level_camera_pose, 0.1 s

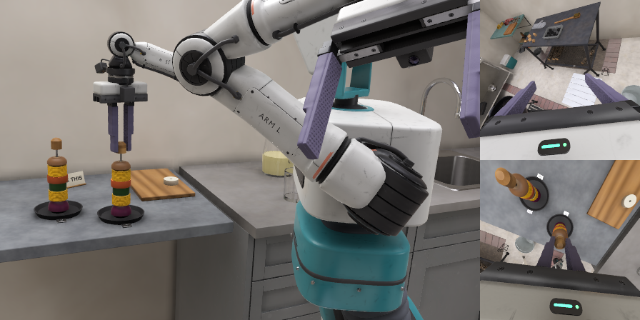R -292 298 1235, 0 100 0, 75 0 66, 26. L 124 70 401, -26 66 -71, -76 31 57, 128. Base. Camera 494, 1 25 97, 100 -6 0
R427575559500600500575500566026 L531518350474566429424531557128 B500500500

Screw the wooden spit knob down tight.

R427575559500600500597500523016
